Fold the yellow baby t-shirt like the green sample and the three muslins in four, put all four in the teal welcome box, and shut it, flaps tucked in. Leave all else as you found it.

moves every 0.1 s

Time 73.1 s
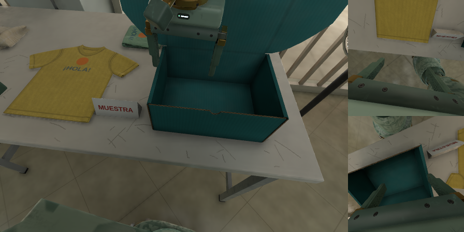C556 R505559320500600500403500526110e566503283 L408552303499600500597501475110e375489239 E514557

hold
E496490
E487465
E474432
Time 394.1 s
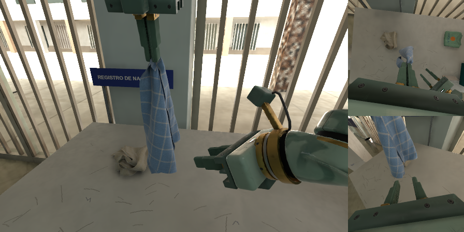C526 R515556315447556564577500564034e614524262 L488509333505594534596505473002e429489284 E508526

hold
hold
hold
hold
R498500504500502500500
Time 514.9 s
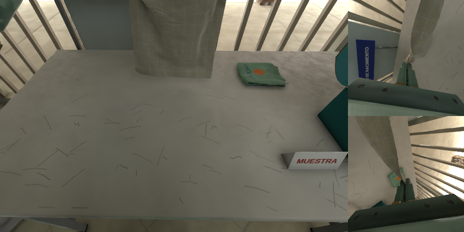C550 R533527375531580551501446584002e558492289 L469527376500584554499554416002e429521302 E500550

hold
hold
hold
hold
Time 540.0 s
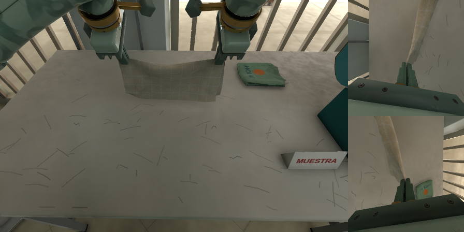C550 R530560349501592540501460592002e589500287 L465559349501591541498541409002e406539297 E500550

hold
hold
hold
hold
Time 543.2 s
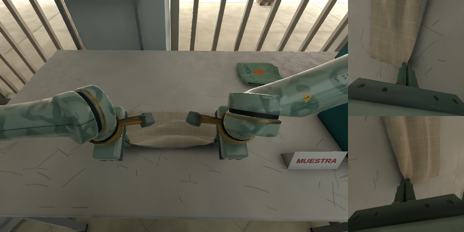C550 R530599307501595531501469595002e595515291 L465599308501595531499531405002e393559286 E500550

R500502490 L499502490498500500500e500503499
R500501494499500500500 L500501493
R500500497
hold
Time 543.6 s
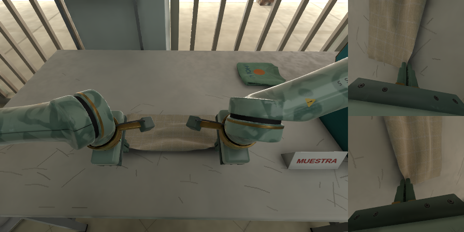C550 R530599305501596529501471596002e594515291 L465599306501595530500530405002e393560286 E500550

hold
R500500497499500500500 L500500497499500501500
R500499495 L500499495498500501500
R500499494498500500500 L500499494497501501500
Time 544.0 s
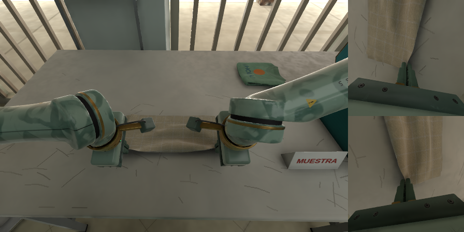C550 R530599304501596528501472596002e595516291 L465599304500596528499528404002e394559286 E500550

R500499494497500500515 L500499494497501501515
R500500496496500500500 L500499496497500500500
R500500496496500501519 L500499497496500500521
R500499495496500501500 L499500495495500500500
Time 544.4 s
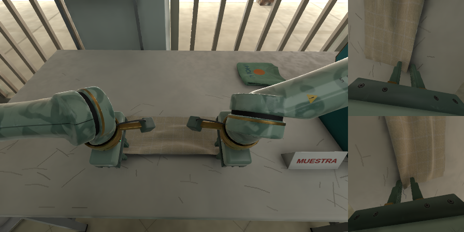C550 R530599302500597523501477597023e595516291 L465599303500598522498522403023e394558287 E500550

R500499493495500500500 L500499493495500500500
R500498491494500500500 L500497491494500500500
R500496491493500500505 L500496490493499500505
R500492494494502500500 L500492494494497500500
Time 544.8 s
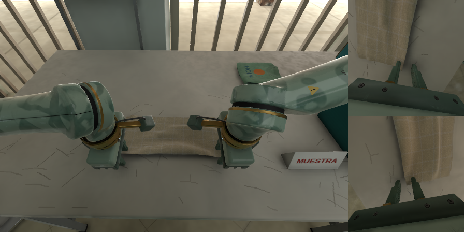C550 R530598298500599514502486599028e596516290 L465598299500599513500513401028e394556287 E500550

R500487498495505500504 L500488498495495500504
R500480501496508500500e502487495 L500480500496493500500
R500475502496509501503 L500475501496491499503
R500476503497509501500 L500476501497491499500
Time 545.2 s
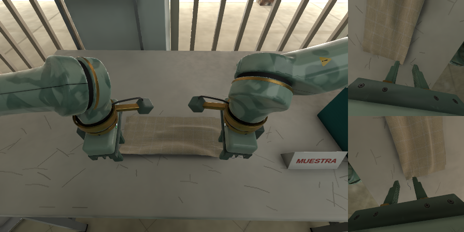C550 R530589299500600508514493599035e598512288 L465589300500600507511507401035e394548290 E500550

R500481505497510501503 L500481501497490499503
R500487509497513500500 L501487501498488498500
R499492512498516500500 L502492501500486497500e499496500
R498494517499517500500 L504494501501486496500
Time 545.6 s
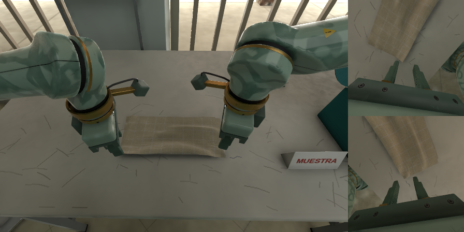C550 R530584304500600504534496594038e598510287 L465584300502600506530505405038e394542290 E500550

R498495522499516500505 L506495501501485496505
R497495525499516500500 L508495501501485497500
R496496527499517500500 L509496501501485497500
R496497527499517500500 L510496501501485496500
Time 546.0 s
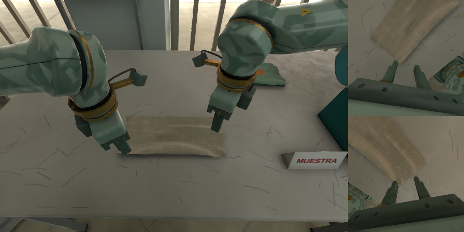C550 R528582315501600501557498582043e594511290 L469582301506600508551504414043e395539291 E500550

R495497527499517500505 L510496501501485496505
R495497525500517500500 L511497501501486496500
R495497522500517500500 L512498501501486496500
R494498518499516500500 L512499501501485496500
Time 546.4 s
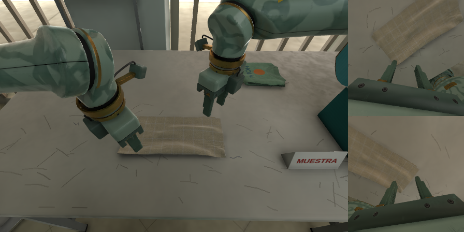C550 R526581326501600499576500565048e589512293 L474581301509599511569502428048e397537293 E500550

R493499513499516500504 L511499501501485496504e507500504
R491500509500516500500 L512499501503485497500e509499505
R489500506501515500500 L512500501504484498500
R487501505500514500500 L513501501504484498500
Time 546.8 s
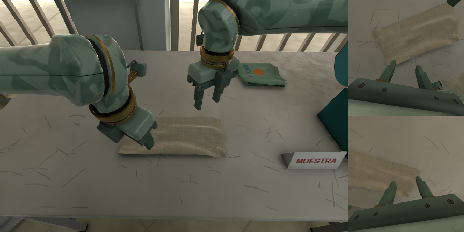C550 R522582330501600498589500545052e583513296 L479582302510598518585501447052e402536295 E500550

R483502505500514500504 L514502502504484498503
R479503504500514500500 L515503503504484499500
R478503503500514501500 L516503502504484499500
R476504503500514501500 L517503501504484498500
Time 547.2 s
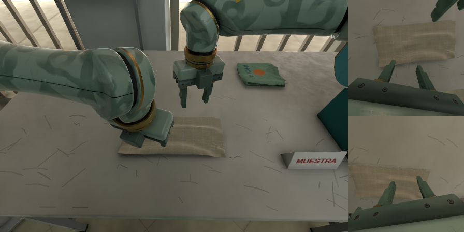C550 R513583332500600497597501525056e576516298 L486583303506596526595502469055e410532299 E500550

R473504502500514500503 L518505501504484498504
R471505501500514500500 L518506502504484498500e527495508
R472506501500514500500 L518505502504484499500e528495507
R477505501500511500500 L515504502504487499500
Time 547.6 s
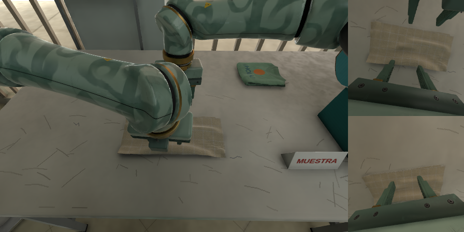C550 R501585333500600496600500504059e564519301 L494586304501595532600501493059e422529302 E500550

R484503500501507500500 L510503501503492499500
R492501499501504500500 L505502500501496499500
hold
L500499499
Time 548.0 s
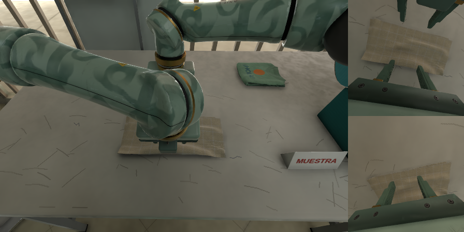C550 R498586333500600497600500499059e560520301 L496587305500594534600500499059e426528303 E500550

hold
L500499499
hold
R500502499 L501501499
R500506498 L501505499
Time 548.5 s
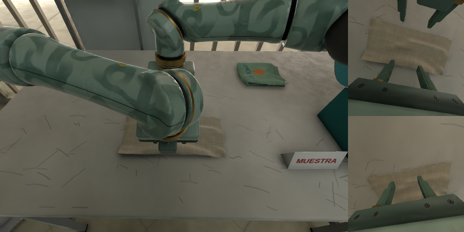C550 R498587333500600497600500499059e560520301 L496587305500594534600500499059e426528303 E500550

R501511497 L502509500500501500500
R501514496 L502512500
R501515496500501500500 L502513499
R501514496 L502512499500501500500
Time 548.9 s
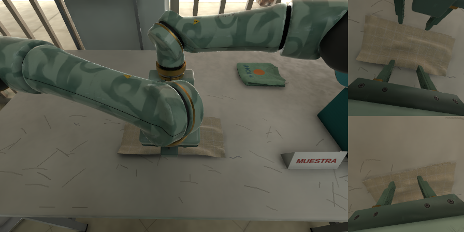C550 R498592332500600497600500498059e561523302 L497592305500594534600500498059e427532303 E500550

R500512496 L501511500
R500510498 L500510500
R500509499 L500509499
R500509498 L500508499
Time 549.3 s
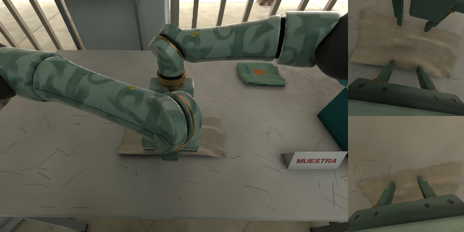C550 R498597331500600497600500498059e561526302 L497597305501594534600501497059e428536303 E500550

R500508498 L500508500
R500507499 L500507500
R500505500 L500505500
R500503500 L500503500
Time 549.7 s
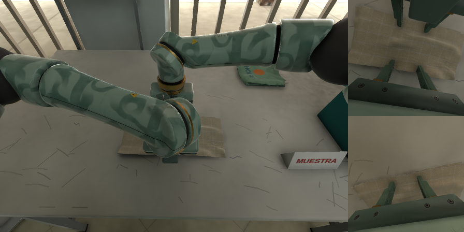C550 R498601331500600497600500498059e561528303 L497600305501594534600501497059e428538303 E500550

R500501499 L500502499
R500500499
hold
hold
R500501499 L500500500
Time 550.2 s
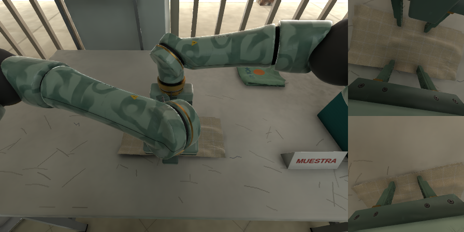C550 R498601331500600497600500498059e561528303 L497600305501594534600501497059e428539303 E500550

R500502499 L500501500
R500503499 L500502501
R500504500 L500503501
R500505500 L500503501
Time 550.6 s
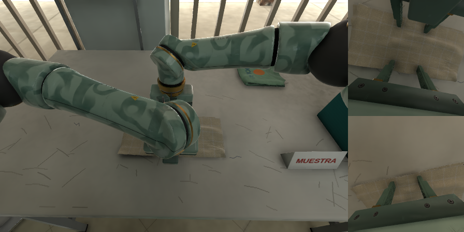C550 R498602331500600497600500498059e561529303 L497601306501594534600501497059e427540304 E500550

L500503501
L500504501
L500504501500500500500
R500504500
R500504500499500500500 L500503501
R500504500499500500490 L500503501500500500490
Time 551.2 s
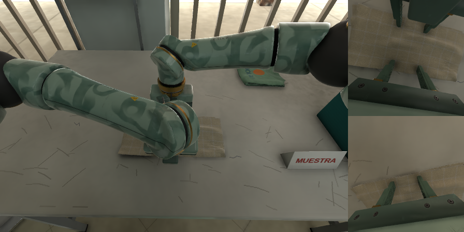C550 R498602331500600497600500498059e561529303 L497601306501594534600500497059e427540304 E500550

R500504500499500500490 L500503501500500500490
R500504499500500500503 L499503500500500500490
hold
L500503501
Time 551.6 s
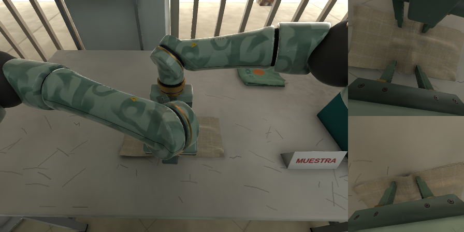C550 R498602331500600497600500498052e561529303 L497601306501594535600500496050e427540304 E500550

L500503501500500500503
R501504500499500500490 L500503500500500500495
R501504500499500500490
hold
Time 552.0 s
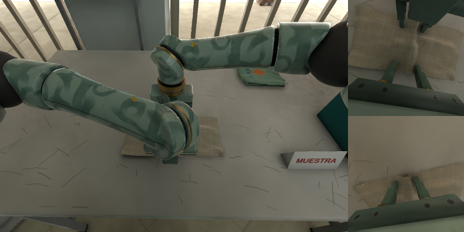C550 R498602331500600497600500498043e561529303 L497601306501594535600500496045e427540304 E500550

R500504499499500500503
R500504499499500500495 L500504500499499500490
L500503500499499500490
L499503500499500500503
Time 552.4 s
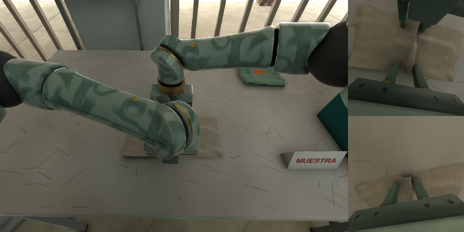C550 R498602331500600497600500498038e561529303 L497601306501594534600500497035e427540304 E500550

hold
R500504500500500500490 L500504500500500500490
R500504500500500500490 L500504500500500500490
R501504500499500500503 L499503500
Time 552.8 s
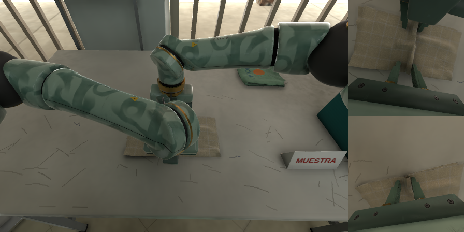C550 R498602331500600497600500497029e561529303 L498601306501594535600500497029e427540304 E500550

L499503500499500500503
R500505499500500500490 L500504500500500500495
R500505499500500500490
R501504500
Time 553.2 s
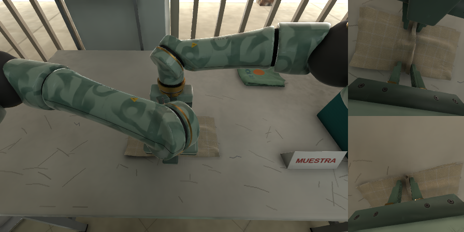C550 R498602331500600497600500497022e561529303 L497601306501594535600500497024e427540304 E500550

R501504500499500500503
R501504500499500500495 L499503500499500500490
L499504500499500500490
R500505500 L500504500499500500503
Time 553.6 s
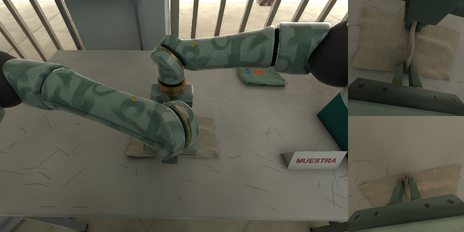C550 R498602331500600497600500497017e561529303 L497601306501594535600500496015e427540304 E500550

hold
R500504500500500500493 L500503500500500500496
hold
hold
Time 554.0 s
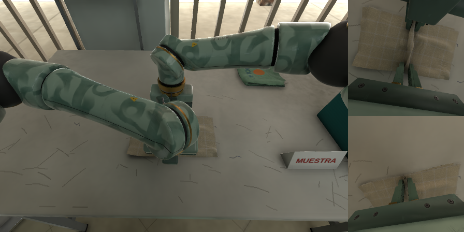C550 R498602331500600497600500497011e561529303 L498601306501594535600500496012e427540304 E500550

L500504500
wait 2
R500504499499500500494 L499503500499499500494
R500503500499500500494 L499503500499499500494
L500503500499500500494
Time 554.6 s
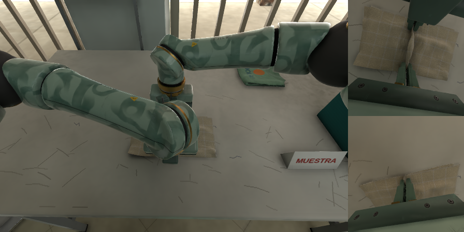C550 R498602331500600496600500497003e561529303 L497601306501594534600500497004e427540304 E500550

R501503500
hold
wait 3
R501500500 L499499500
R501496500 L499495499
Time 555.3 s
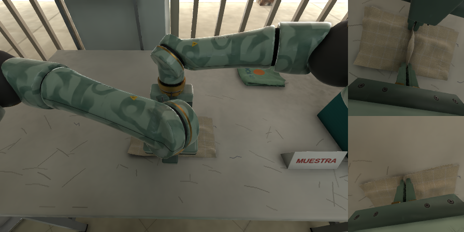C550 R498602331500600496600500497003e561529303 L497601306501594534600500497003e427539303 E500550

R500492500 L500492499
R500489499 L500490499
R500488499 L500489499
R500488500 L500488499
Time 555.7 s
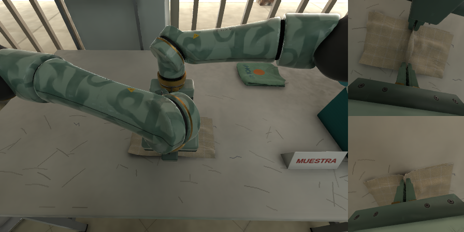C550 R498597331500600496600500497003e562526302 L497597305501594534600500497003e427536303 E500550

R500487500 L500487499
R500486499 L500486499500500501500
R500485499 L500486500
R500484500 L500485500
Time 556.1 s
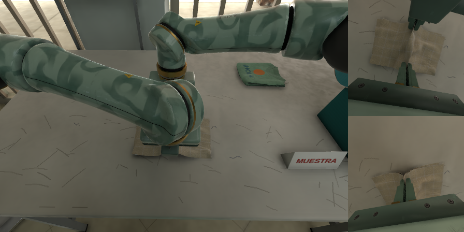C550 R498591331499600496600500497003e562523302 L497590305501594534600500497003e427530303 E500550

R500484500500501499500 L500484500
R501482500500502500500 L500483499500501500500e498491499
R501480500500504501500 L499481500501503501500
R503478501500506501500 L499478501501506501500
